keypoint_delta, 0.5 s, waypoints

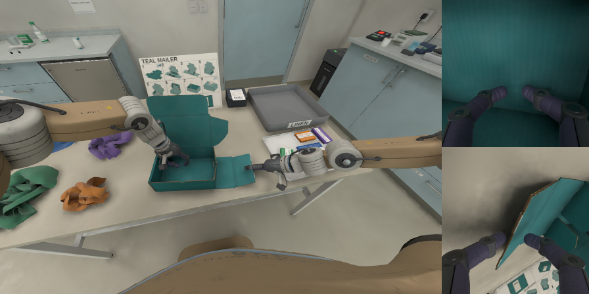R 123 528 324, -63 70 33, -77 -55 -32, 22, tips 0 -20 145, 0 18 145. L -175 539 350, 21 98 8, -97 21 -9, 18, tips 0 16 145, 0 -18 146. Base. Head -10 50. Camera 560, 0 77 64, 100 0 0

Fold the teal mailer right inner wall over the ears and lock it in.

R473468511497505477523524497t500508498i500489497 L500513497485505498521496502t500519505i500500500 B500500500
